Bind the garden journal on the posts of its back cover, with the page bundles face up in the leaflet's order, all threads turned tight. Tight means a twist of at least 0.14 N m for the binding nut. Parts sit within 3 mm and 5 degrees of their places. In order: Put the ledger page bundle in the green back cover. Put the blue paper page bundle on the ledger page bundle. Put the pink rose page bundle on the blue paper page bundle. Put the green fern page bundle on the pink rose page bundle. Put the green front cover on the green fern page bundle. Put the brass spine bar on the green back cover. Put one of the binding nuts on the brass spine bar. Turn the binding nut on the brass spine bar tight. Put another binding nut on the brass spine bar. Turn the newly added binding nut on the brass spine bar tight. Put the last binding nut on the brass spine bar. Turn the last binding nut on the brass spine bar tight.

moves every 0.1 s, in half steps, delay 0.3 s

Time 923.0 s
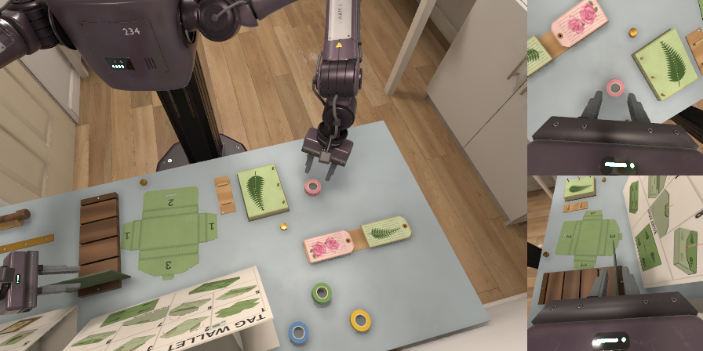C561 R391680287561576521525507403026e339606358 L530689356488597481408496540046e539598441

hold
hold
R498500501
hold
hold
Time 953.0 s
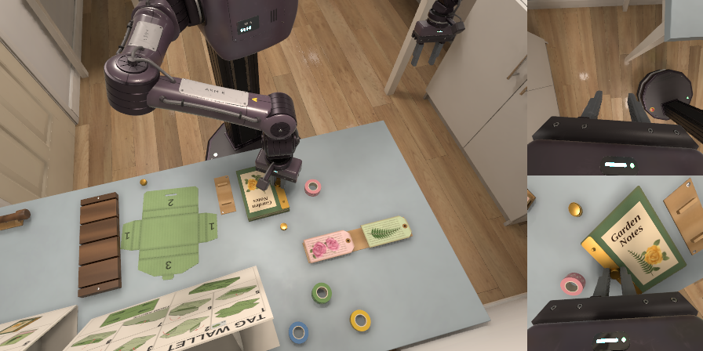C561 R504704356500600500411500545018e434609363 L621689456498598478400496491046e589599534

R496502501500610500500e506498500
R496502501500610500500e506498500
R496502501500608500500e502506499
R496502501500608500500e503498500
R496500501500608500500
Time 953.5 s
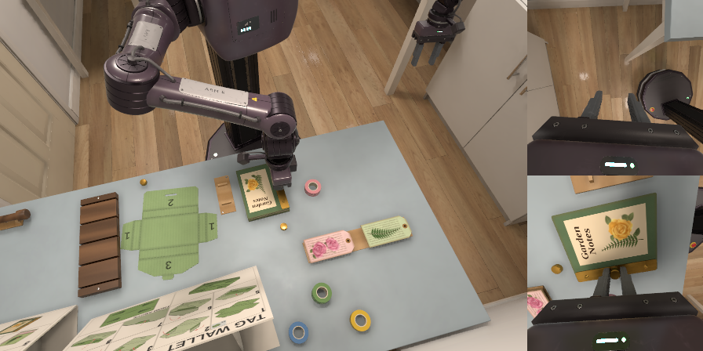C561 R504704356500600500495500600018e434608363 L621689456498598478400496491046e589599534

R496500501500608500500
R496500501502600499510e497518497
R496500501502562499509
R498500501500522500500
hold
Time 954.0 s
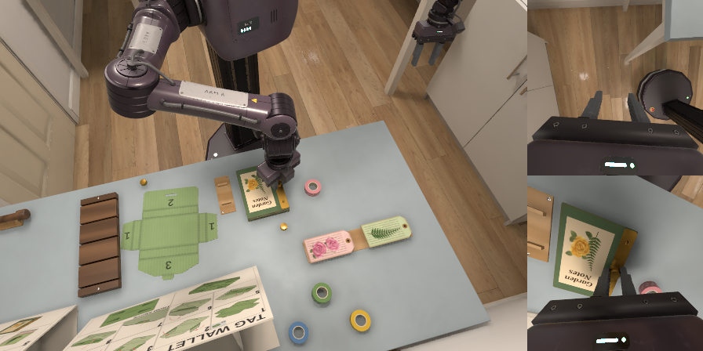C561 R503704356500600500583500556018e434610362 L621689456498598478400496491046e589599534

R498498501500492500500
R497498500500452500500
R497496500500412500500
R497496503502396499500e507476505
R497498503500392500500
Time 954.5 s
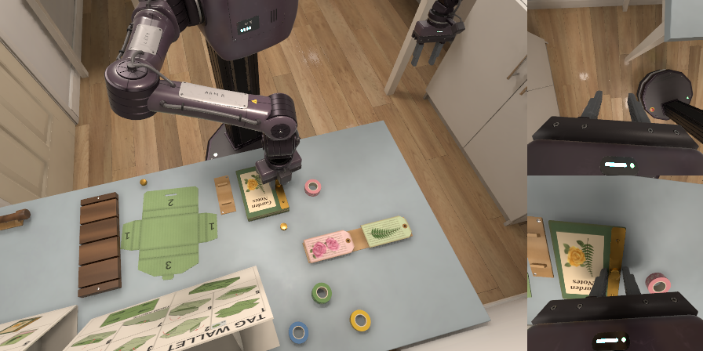C561 R503704356500600500589500546027e434611362 L621689456498598478400496491046e589598534

R498498501499392498500
R498498501500392500500e510478505
R497496500500392500500
R497498500500392500500e514476507
R498498501500392500500
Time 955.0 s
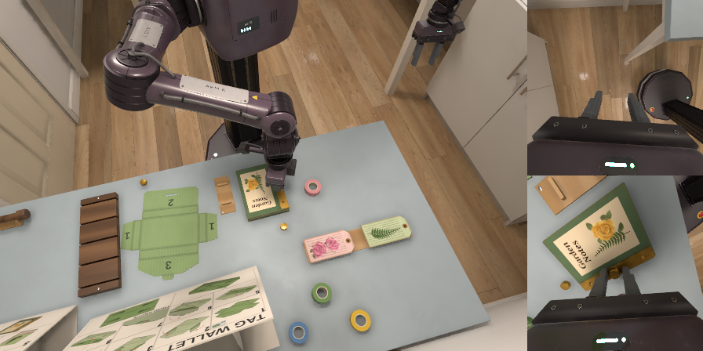C561 R503703356500600500498500600027e435604364 L621689456498598478400496491046e589599535

R498498501500394500500
R496500501500394500500
R497498500499392498500e505490503
R497498500499392498500
R497500500500392500500e503500500
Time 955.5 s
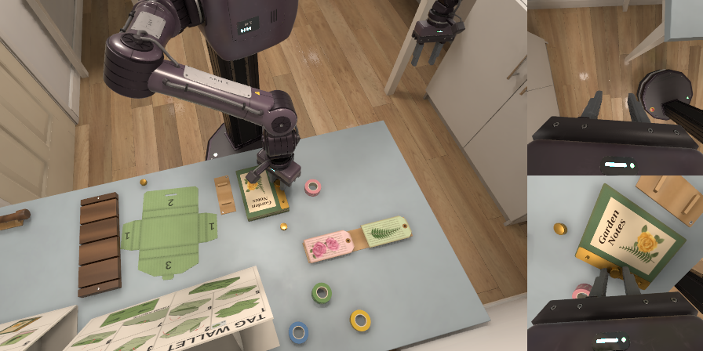C561 R503703356500600500418499558027e438599365 L621689456498598478400496491046e589599534

R498500501500392500500
R498498501500394500500e502504499
R498498501500394500500
R496500501500392500500e502504499
R496498501500392500500
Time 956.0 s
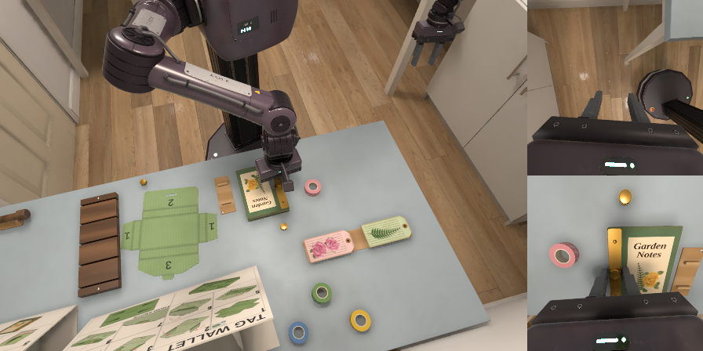C561 R504703356500600500414500449027e438597366 L621689456498598478400496491046e589599534

R496500501500392500500e502504499
R498498501500392500500
R498500501500392500500e502504499
R498498501500392500500
R497500500500394500500e502504499
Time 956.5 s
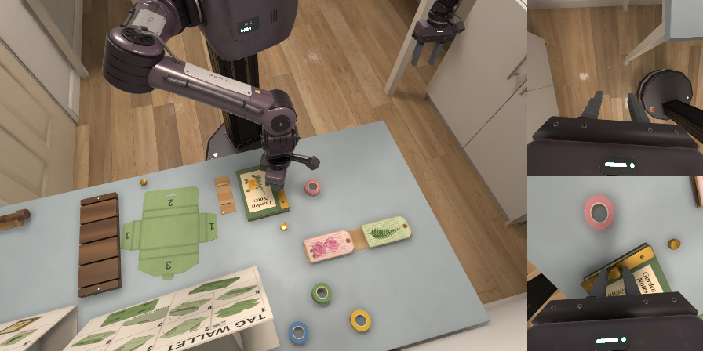C561 R503703356500600500501500400027e439597366 L621689456498598478400496491046e589599534

R497498500502394499500
R496500501500392500500
R498498501500392500500
R498498501500400500500
R498498501500438500500
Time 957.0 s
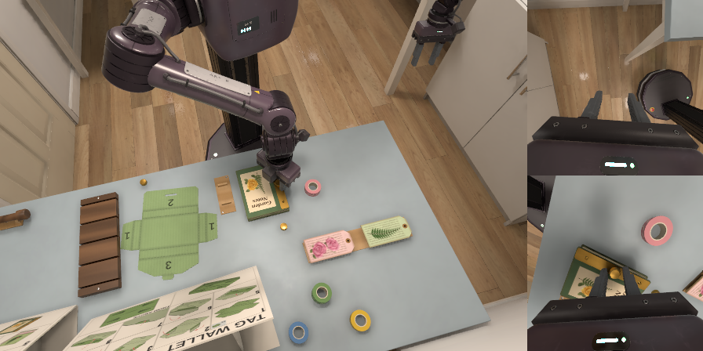C561 R503703356500600500587500450027e439595366 L621689456498598478400496491046e589599534

hold
R497500500500498500500
R497500500500500500473
hold
hold
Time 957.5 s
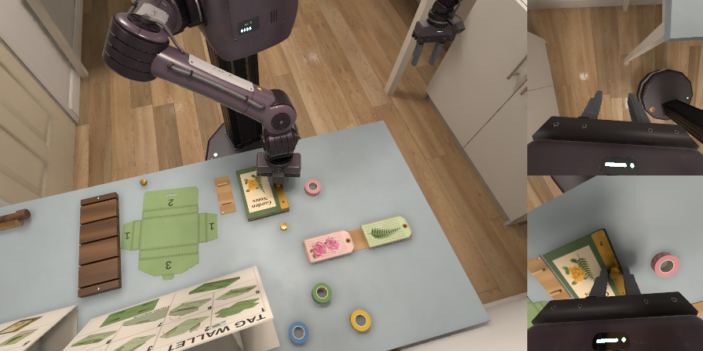C561 R503703356500600500600500496027e441592368 L621689456498598478400496491046e589599535

hold
hold
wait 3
R498498501499546498500
R498498501499592498500
R497498500502606499500
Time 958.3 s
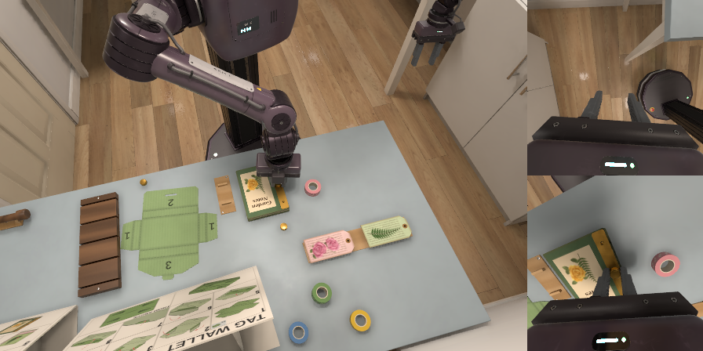C561 R503703356500600500600500496019e441592368 L621689456498598478400496491046e589599534

R497498500502608499500
R496498501500608500500e493520492
R497498503500608500500
R498498501500608500500
R498498501500608500500
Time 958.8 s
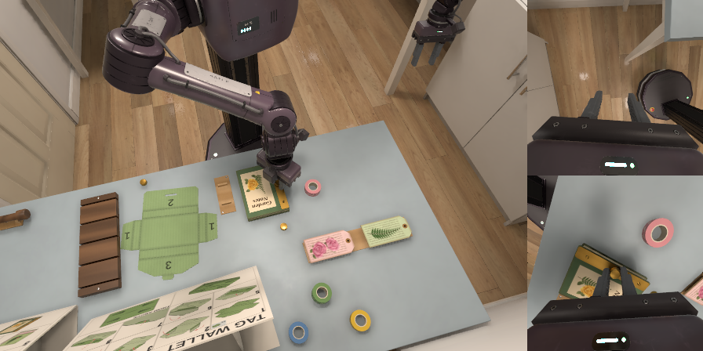C561 R503703356500600500561500421019e437599365 L621689456498598478400496491046e589599535

R498500501500608500500
R498498501499606498500
R497498500499608498500e496520495
R496498501500608500500
R497500503500608500500e506500500
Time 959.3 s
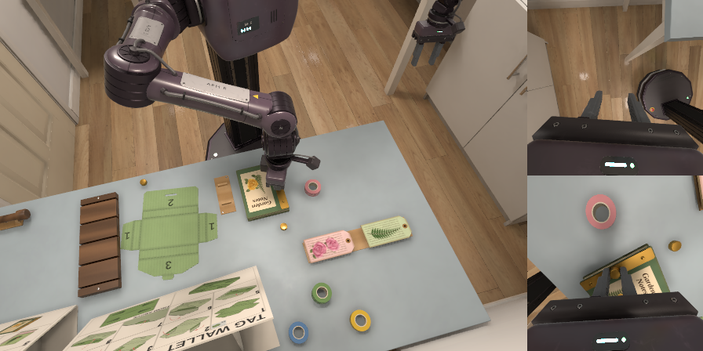C561 R503703356500600500472500404019e435605363 L621689456498598478400496491046e589599535

R498498501500608500500
R498498501500606500500e506500500
R497500500500608500500e506496500
R497500500500608500500e502504499
R497500500500608500500e503500500
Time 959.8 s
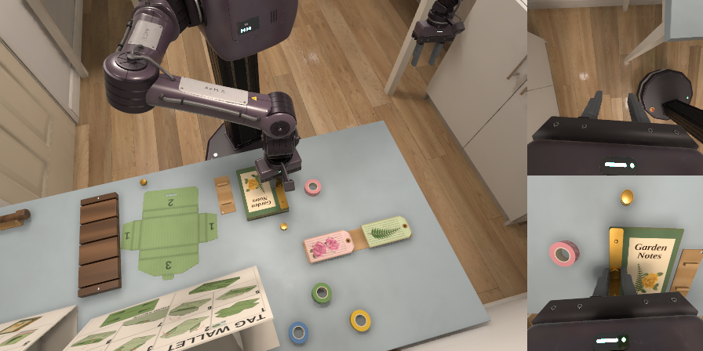C561 R503703356500600500401500485019e434608363 L621689456498598478400496491046e589599534

R497500500500608500500
R498500501500608500500e502504499
R497500503500608500500e503496500
R497500503500606500500e503498500
R497500503500606500500e503498500
